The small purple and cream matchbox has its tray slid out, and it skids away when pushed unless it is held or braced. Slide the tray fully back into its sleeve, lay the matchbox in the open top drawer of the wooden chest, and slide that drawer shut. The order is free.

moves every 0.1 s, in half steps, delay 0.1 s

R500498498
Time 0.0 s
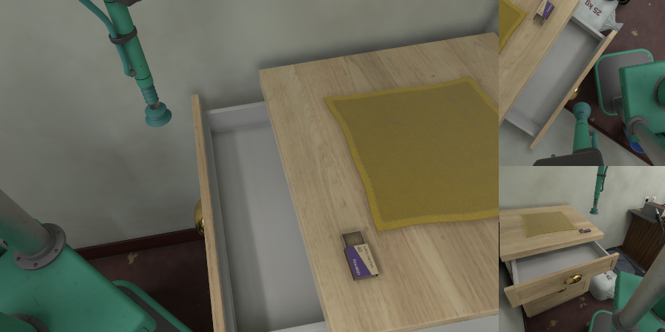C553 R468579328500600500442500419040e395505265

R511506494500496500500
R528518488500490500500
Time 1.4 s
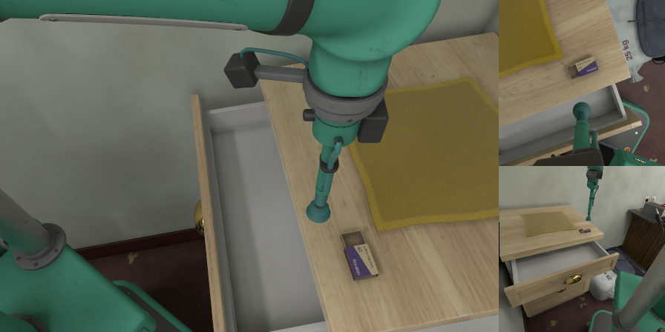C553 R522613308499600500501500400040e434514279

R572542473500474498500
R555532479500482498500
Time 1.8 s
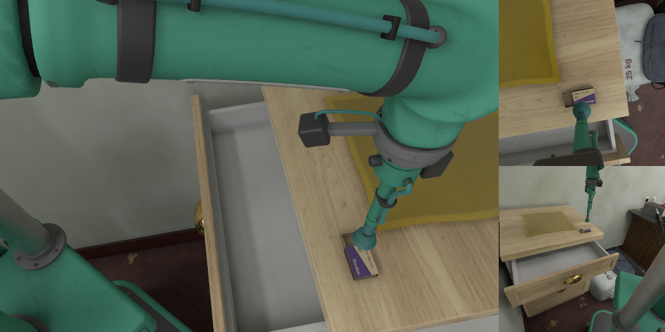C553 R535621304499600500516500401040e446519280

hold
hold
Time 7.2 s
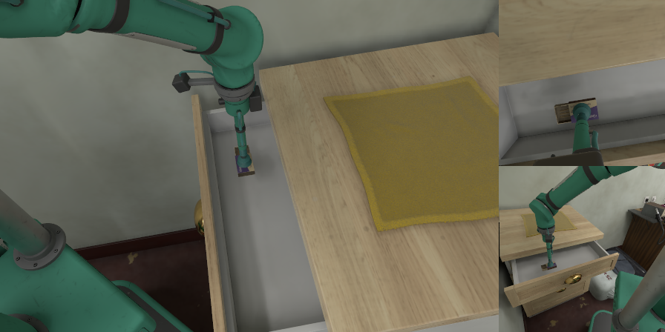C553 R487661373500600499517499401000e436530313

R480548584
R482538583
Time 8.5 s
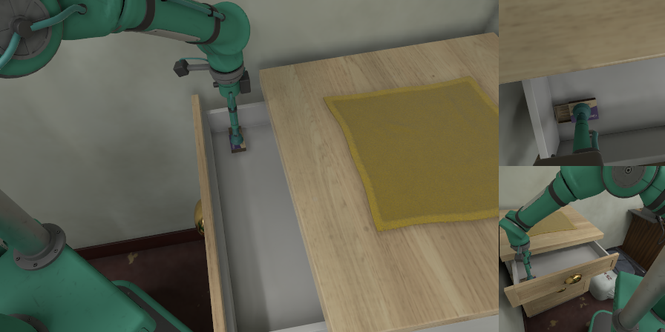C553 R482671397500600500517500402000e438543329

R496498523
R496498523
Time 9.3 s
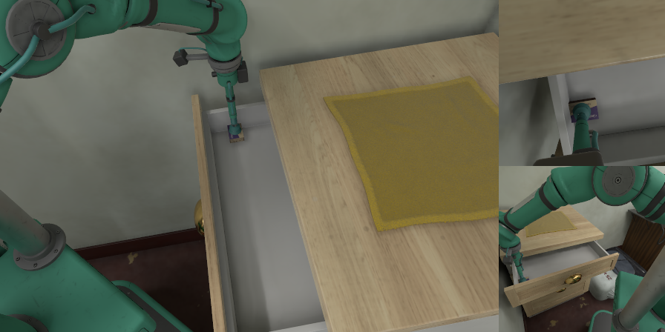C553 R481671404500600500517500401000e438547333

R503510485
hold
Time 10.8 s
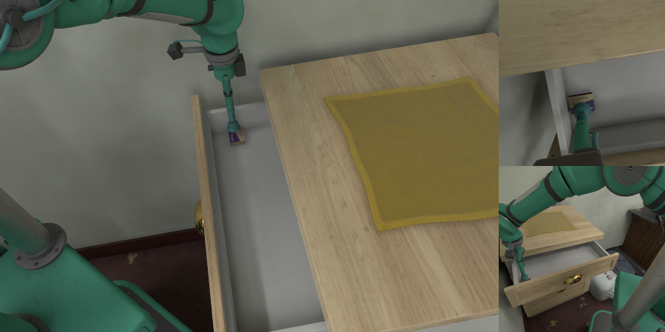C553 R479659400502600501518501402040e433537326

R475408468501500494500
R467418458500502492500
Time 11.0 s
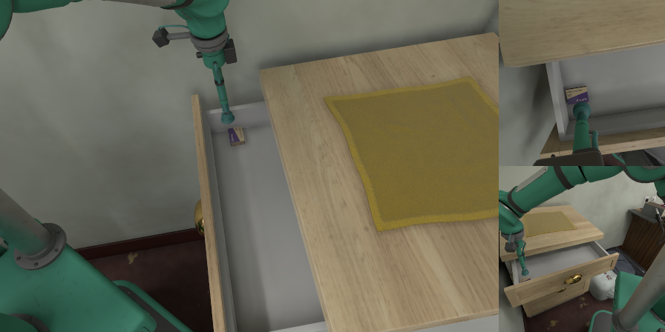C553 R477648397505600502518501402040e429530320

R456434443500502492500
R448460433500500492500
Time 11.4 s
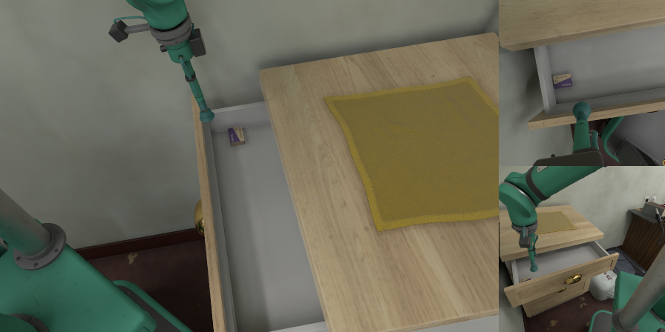C553 R466639383513599503517500401040e417519305

R440504424501500494500
R453528428500500492500
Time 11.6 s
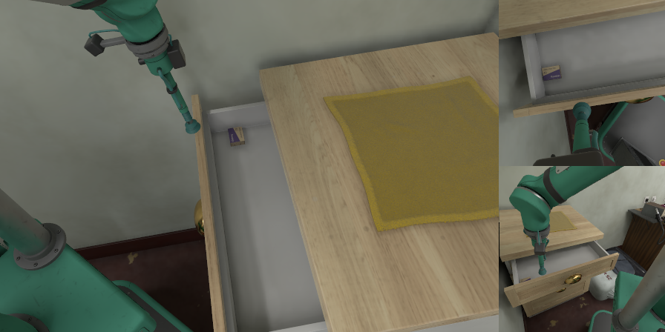C553 R459640375515599504517501401040e412515297

R469556437500500492500
R489578455500502492500
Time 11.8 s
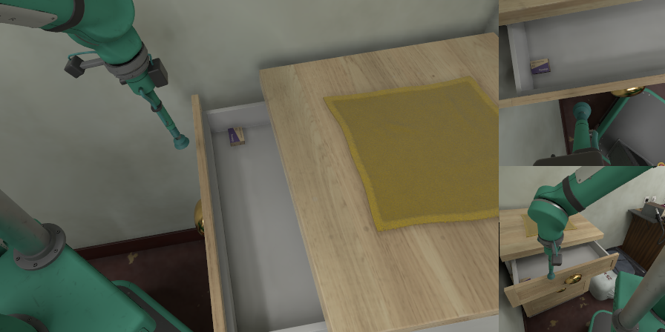C553 R455646368519598504517501401040e409515293

R507586472500502492500
R511574484
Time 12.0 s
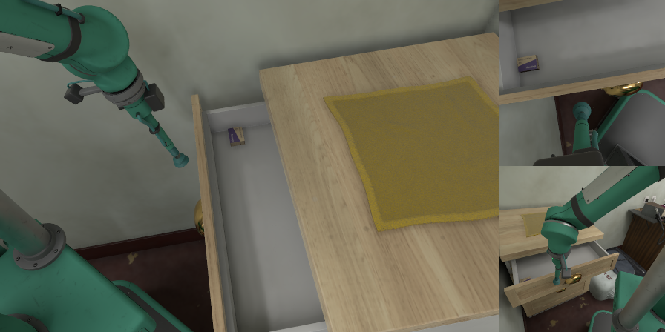C553 R456656365522597504516500401040e410517295

R508552488501500496500
R505526493
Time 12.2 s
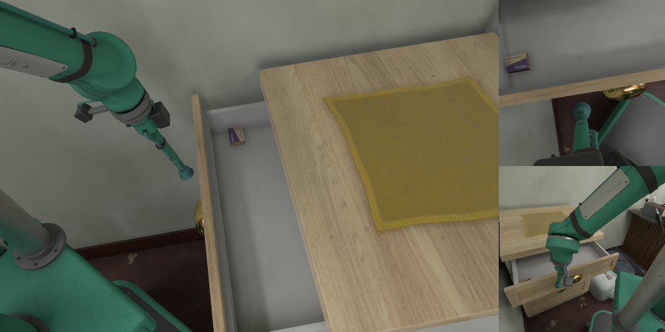C553 R457662364523597504516500401040e411520298

hold
hold
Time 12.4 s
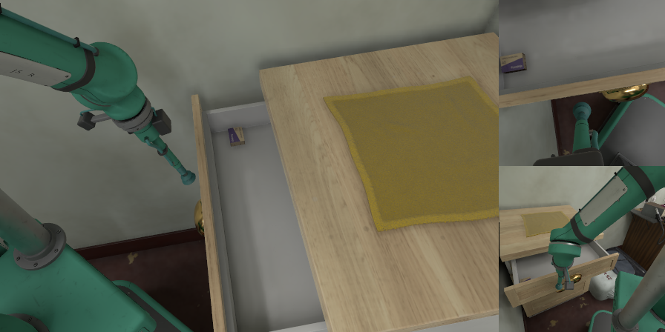C553 R457663363524597504516500401040e411520298

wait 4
R500496498
hold
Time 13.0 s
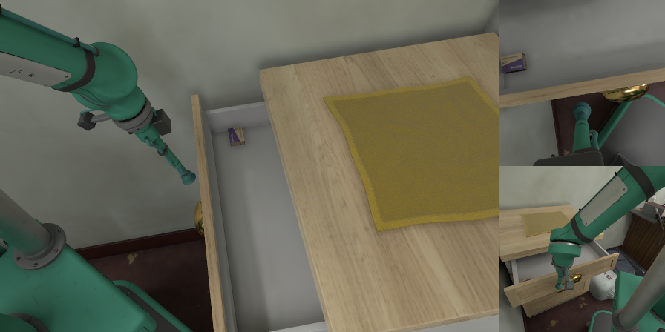C553 R457663363524597504516500401040e411520298

hold
hold
R516500501501500496500
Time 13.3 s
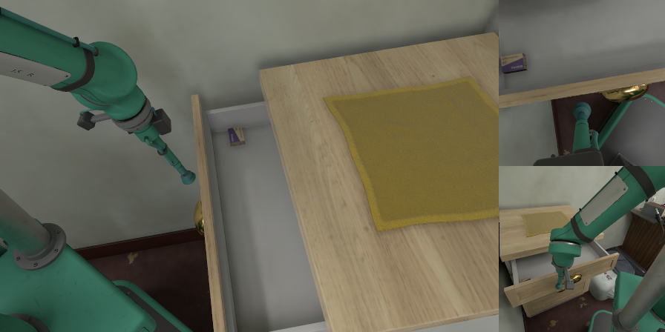C553 R457663363524597504516500401040e411520298

R537500503500500492500
R556500507502500487500
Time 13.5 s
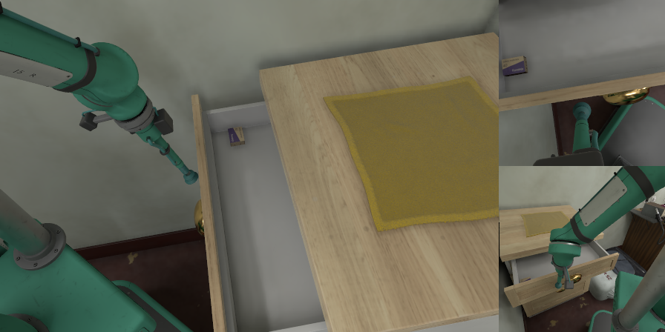C553 R460663364527596504516500401040e412521299

R574500512505500483500
R585498516504500481500
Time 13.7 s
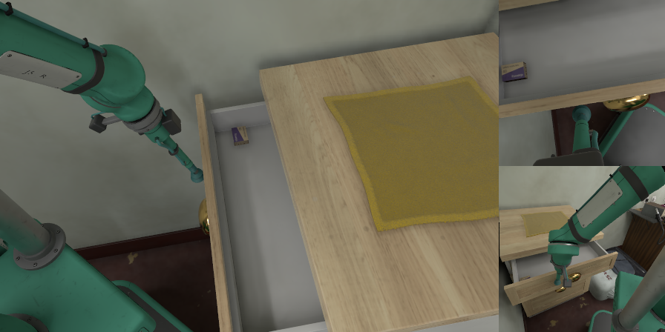C553 R468663365533594505516500401040e414522300

R587498515504500479500
R586500514504500479500
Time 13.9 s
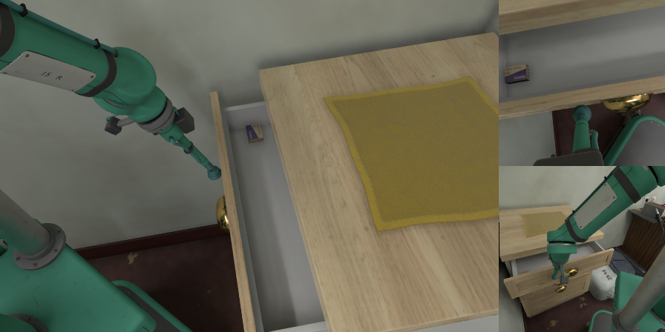C553 R477664367540592506516500401040e416525302

R584500514504500481500
R584500514504500481500
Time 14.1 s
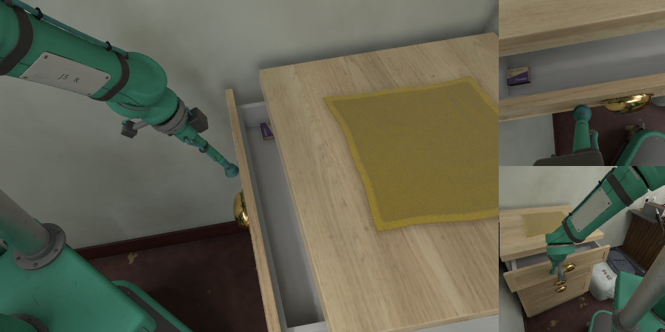C553 R487664368546588507516500401040e418527303

R584498514504500479500
R582498512504500481500
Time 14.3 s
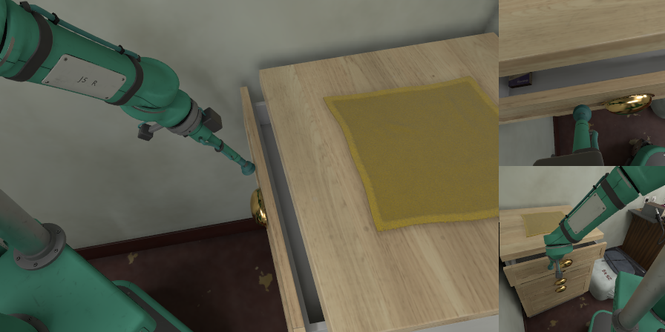C553 R496664370553584509516500401040e421531305

R573500510503500483500
R556500507502500487500
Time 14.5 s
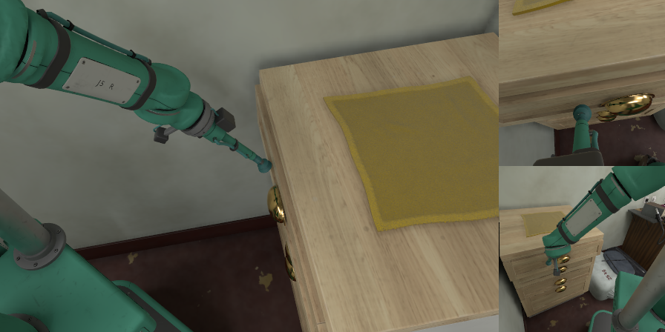C553 R504664371558581510516500401040e423534306

R536500505
R527498503502500498500
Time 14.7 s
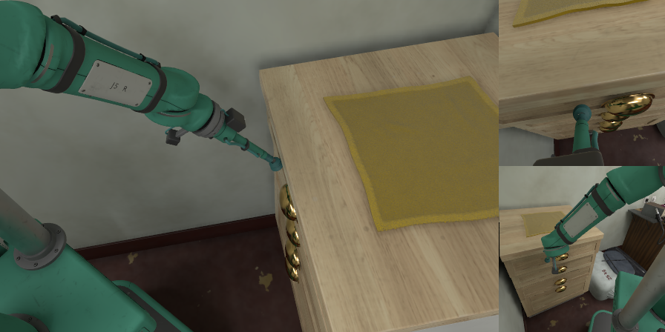C553 R509664372560579510516500401040e424536307

R522500500
R512498500
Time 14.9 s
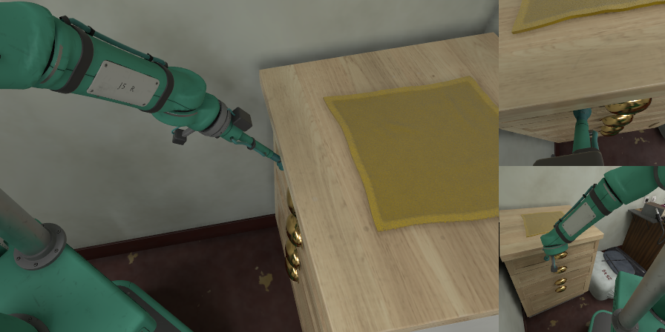C553 R511665372561579510516500401040e426537308

hold
hold
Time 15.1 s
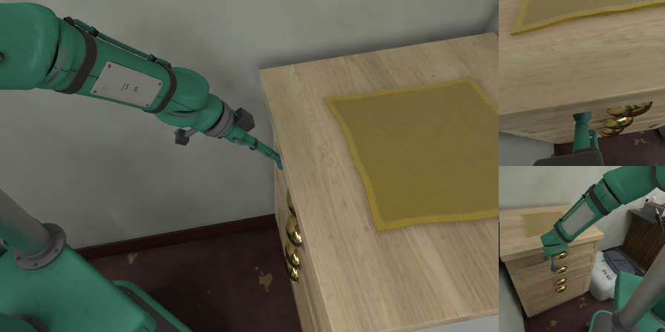C553 R511665372561579510516500401040e426537308

hold
R487492496
R468484494
R445480489
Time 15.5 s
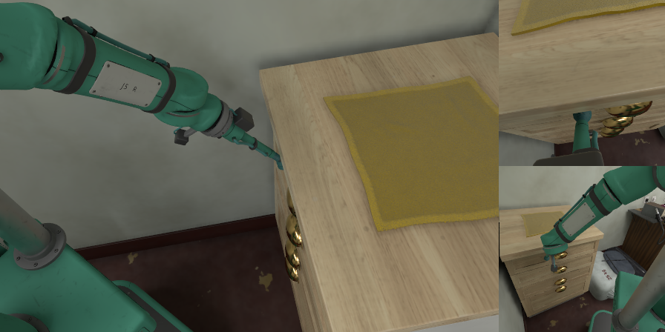C553 R510664372561579510516500401040e424536306

R428474486
R422470485
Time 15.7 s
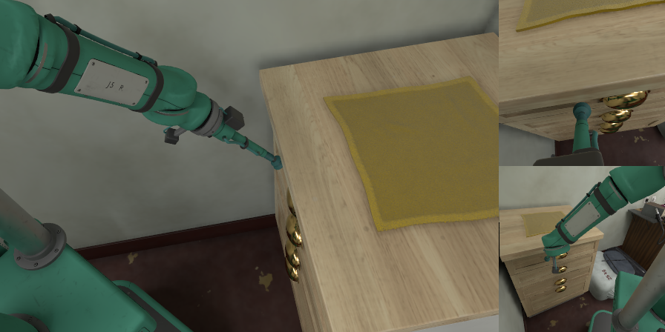C553 R503661371561579510516500401040e419533303

R424472485
R440480487
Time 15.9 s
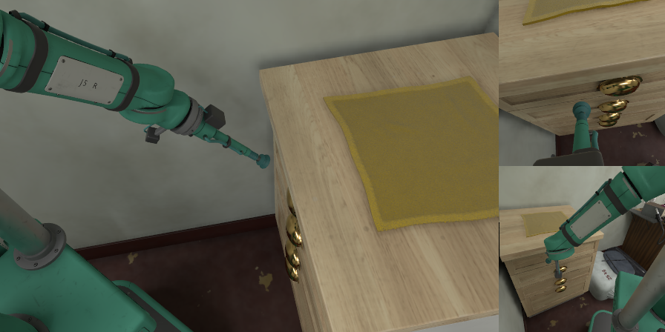C553 R494658369561578511517500401040e414530299

R459486490
R478492494
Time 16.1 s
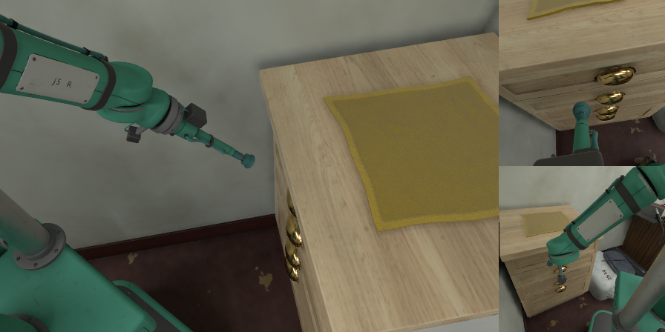C553 R488656368561578511517500401040e412529297

hold
hold
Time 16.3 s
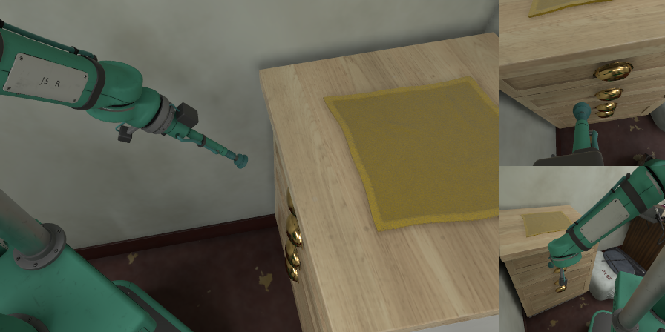C553 R487655368561579510516500401040e411528297

hold
hold
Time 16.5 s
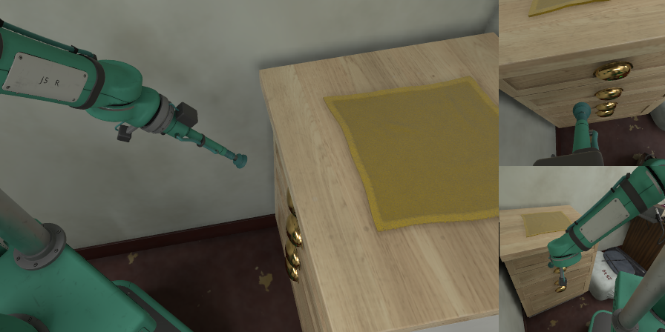C553 R487656368561579510516500401040e412528297

hold
hold
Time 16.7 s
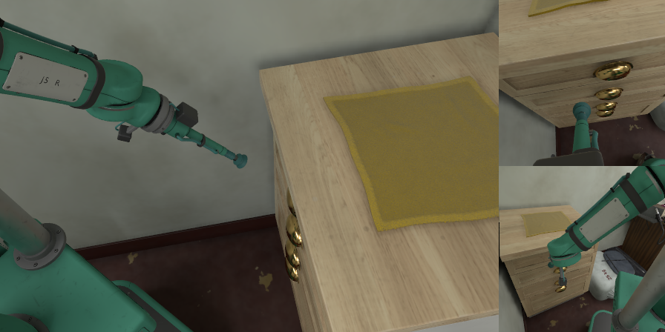C553 R487656368561579510516500401040e412528297

hold
hold
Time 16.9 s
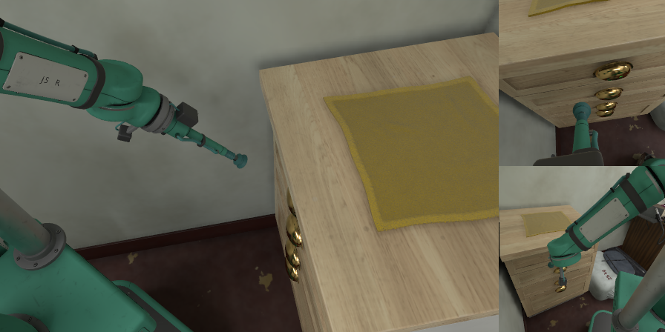C553 R487656368561579510516500401040e412528297

hold
hold
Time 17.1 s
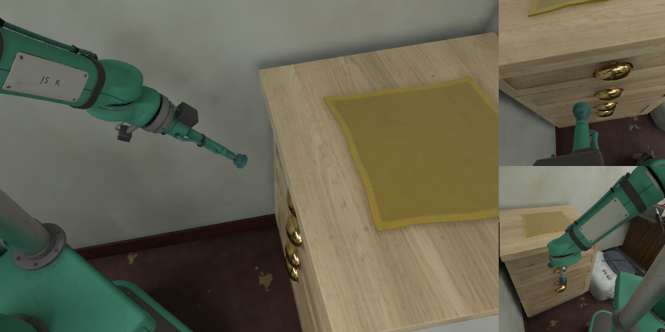C553 R487656368561579510516500401040e412528297

hold
hold
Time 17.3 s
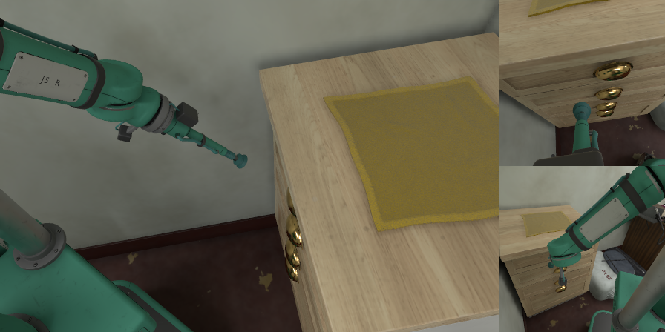C553 R487656368561579510516500401040e412528297

done
